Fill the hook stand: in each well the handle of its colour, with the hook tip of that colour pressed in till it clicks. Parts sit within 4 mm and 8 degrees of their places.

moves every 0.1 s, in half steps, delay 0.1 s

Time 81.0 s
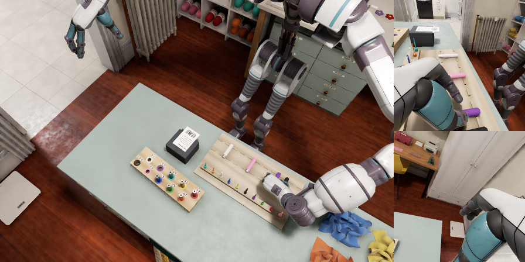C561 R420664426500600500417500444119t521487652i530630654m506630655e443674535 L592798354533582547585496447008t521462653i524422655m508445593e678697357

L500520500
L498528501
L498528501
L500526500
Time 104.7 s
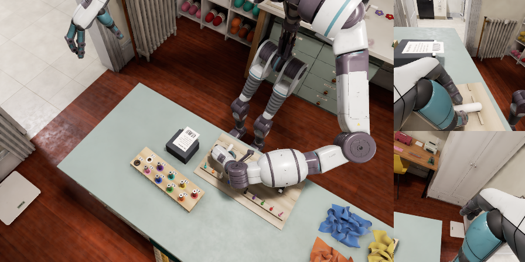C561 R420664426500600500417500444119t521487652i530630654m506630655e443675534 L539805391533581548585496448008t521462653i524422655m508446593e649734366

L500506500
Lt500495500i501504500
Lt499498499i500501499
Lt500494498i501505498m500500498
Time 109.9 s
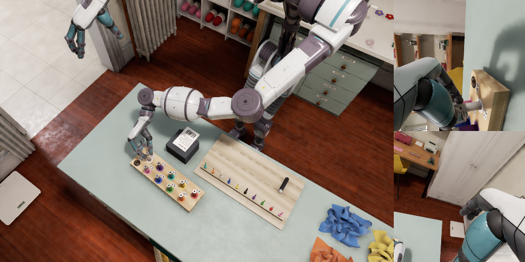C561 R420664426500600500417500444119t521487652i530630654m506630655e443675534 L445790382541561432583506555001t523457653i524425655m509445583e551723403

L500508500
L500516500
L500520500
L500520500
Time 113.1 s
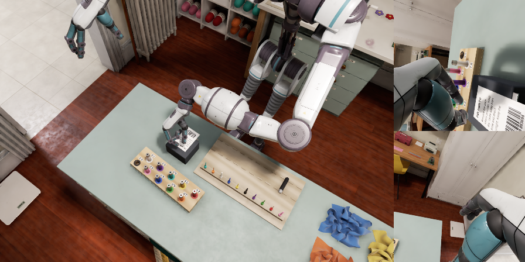C561 R420664426500600500417500444119t521487652i530630654m506630655e443674535 L488780392528583451594488533005t522460652i524424654m509446592e601723366

L606500471538520496500
L605500470538520496500
L605502470539520498500e647470468
L604502468539520498500e643462476
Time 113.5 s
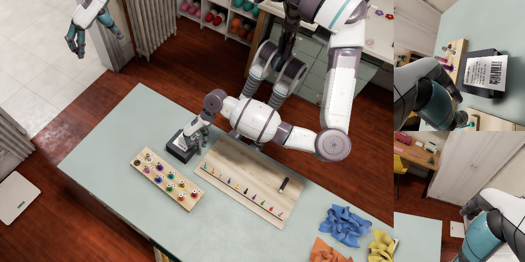C561 R420664426500600500417500444119t521487652i530630654m506630655e443675535 L510780387524592470597480515008t522462653i524422655m509445593e631719358

L604506465539520498500e637460485
L602506462539518498500
L602506462540518497500
L600506459540520497500
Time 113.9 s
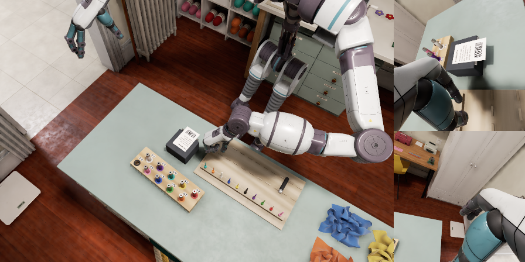C561 R420664426500600500417500444119t521487652i530630654m506630655e443675534 L531782381522597491597478495008t522462653i524422655m509445593e658711356

L598510457539520498500
L598512457539520498500
L597512453539520498500
L596514451539520498500
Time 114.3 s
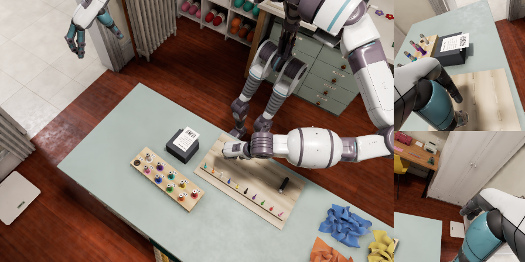C561 R420664426500600500417500444119t521487652i530630654m506630655e443675534 L551783374524596514595480475008t522462653i524422655m509445593e675705358

L595516450538520496500
L598518450535518496500e529494511
L598520447533518497500e522496509
L602522442530516497500e518500507
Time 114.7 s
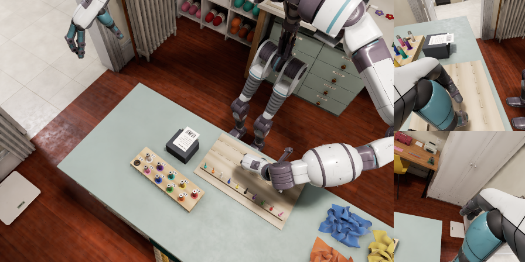C561 R420664426500600500417500444119t521487652i530630654m506630655e443674535 L571786365528590533590488458008t522462653i524422655m509445593e683704361

L605528440526514498500e513506507
L601532438520510497500e512506506
L594534438513508497500
L574544456508504497500
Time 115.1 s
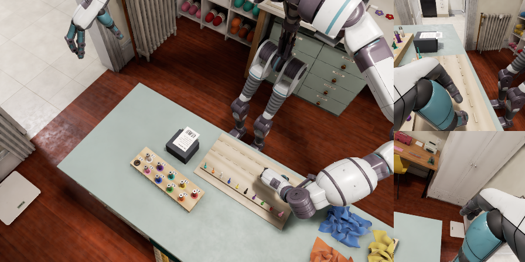C561 R420664426500600500417500444119t521487652i530630654m506630655e443675534 L595792352532583546585496448008t522462653i524422655m509445593e686705363

L545538470503502498500
L521526484
hold
hold
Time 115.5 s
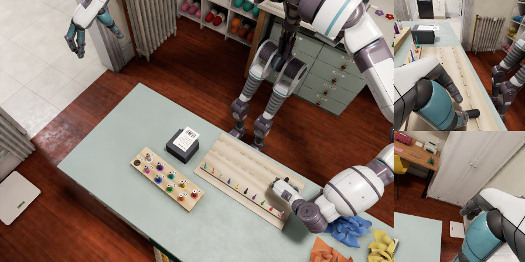C561 R420664426500600500417500444119t521487652i530630654m506630655e443675534 L601798348533582547585496448008t522462653i524422655m509445593e686707363

hold
hold
L500504500
L500512500
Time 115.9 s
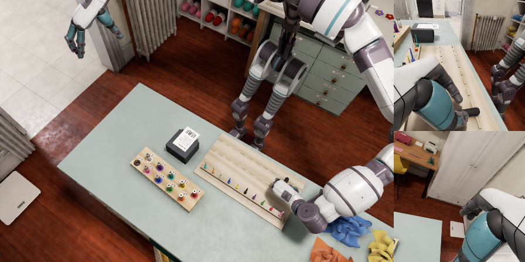C561 R420664426500600500417500444119t521487652i530630654m506630655e443675534 L601798348533582547585496447008t522462653i524422655m509445593e686707363

L498520501
L498528501
L498530501500502500500
L500528500
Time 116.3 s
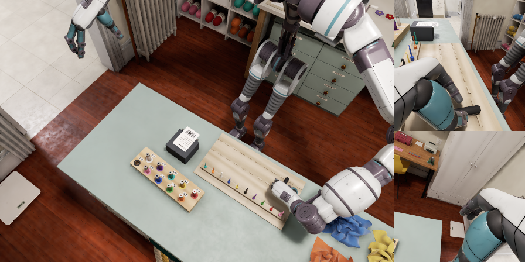C561 R420664426500600500417500444119t521487652i530630654m506630655e443675534 L601802348533582547585496447008t522462653i524422655m509445593e684709363

L500522500500500500500
L500514500t500497500i500504500
L500506500
Lt499496500
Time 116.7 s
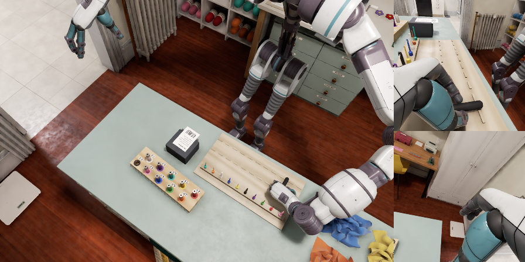C561 R420664426500600500417500444119t521487652i530630654m506630655e443675534 L601806348533582547585496447006t522461653i524424655m509445593e683711363

Lt499497500i500505500
Lt500501500i500501500
Lt500497499i501504499m500500499
L503502500t500493498i501507497m500501496
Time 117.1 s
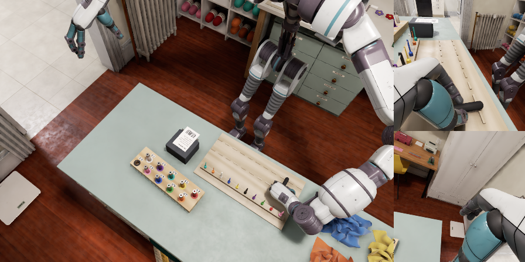C561 R420664426500600500417500444119t521487652i530630654m506630655e443675534 L600805349533582547585496447004t522460653i524425655m509445593e683711363

L500486500t500491498i501509497
L496468501i501507498m500500496
L473452501t501493498i501506498m500500496e498478494
L450446503497500500500t501496499i500503499m500500496
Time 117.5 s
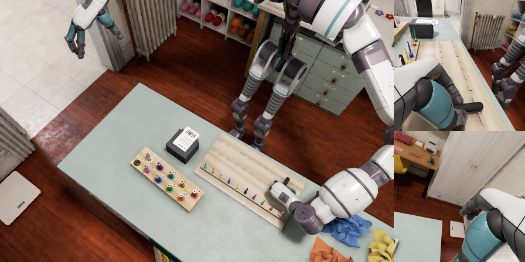C561 R420664425500600500417500444119t521487652i530630654m506630655e443675534 L599800349533582547585496447002t521459653i524427654m509446587e683709363

L419440506494498499500t501497499i500502499m500500496
L403438509490494500500
L393438512486490501500m500499498
L396440512478488501500
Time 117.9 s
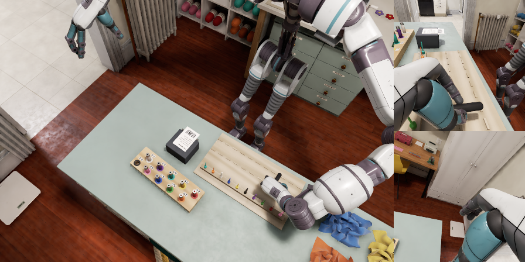C561 R420664426500600500417500444119t521487652i530630654m506630655e443674535 L580788350532585542587492451003t521459653i524426654m509445583e677707360

L398450518474486502500t501495499i500504499e476480485
L399454517470482503500i501505499m500500498
L402458517467480503500t502494499i501506499m500500497
L402462517464480502500t502493498i501507498
